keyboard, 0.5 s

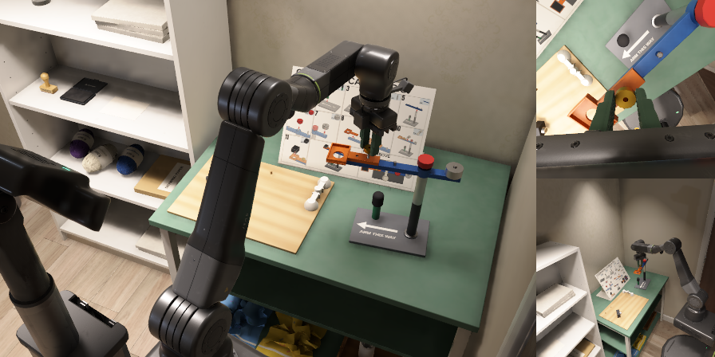R 217 856 1052, 0 100 -1, 54 -1 -84, 26. Camera 1143, -2 67 74, 100 3 0

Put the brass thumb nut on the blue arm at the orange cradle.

> f15 x26
